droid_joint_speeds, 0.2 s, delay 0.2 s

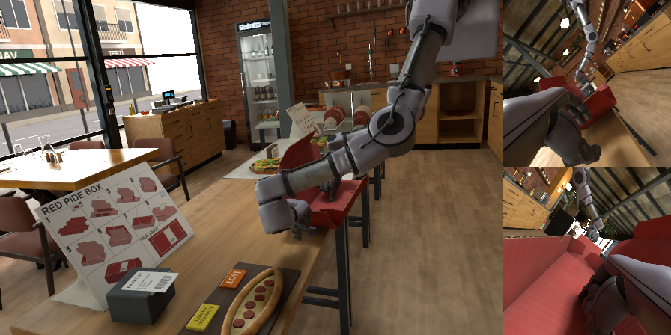R joints 14 -6 58 60 -78 -104, 413 -10 812, 1 46 -89, 3 89 46, 0, tips 21 44 80, 21 50 125, 5 43 74, -11 40 66, -27 37 59. L joints 8 36 57 103 -91 -118, 369 367 871, 16 -48 -86, -5 87 -49, 43, tips 15 -18 124, 23 -76 125, 5 -76 125, -11 -40 66, -27 -38 60. Torso joints 616. Base. Camera -37 1245 1339, 51 -81 -27, -86 -50 -11

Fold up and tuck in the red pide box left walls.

[0.00, 0.00, 0.00, 0.00, 0.00, 0.00, 1.00, 0.000, 0.000, 0.000, 0.000, 0.000, 0.000, 0.000, 0.000, 0.000, 0.000, 0.000, 0.000, 0.000, 0.000, 0.000, -0.29, -0.03, 0.77, -0.12, 0.27, 0.49, 0.53, 0.000, 0.000, 0.000, 0.000, 0.000, 0.000, 0.000, 0.000, 0.000, 0.000, 0.000, 0.000, 0.000, 0.000, 0.000, -0.001, 0.000, 0.000, 0.00]
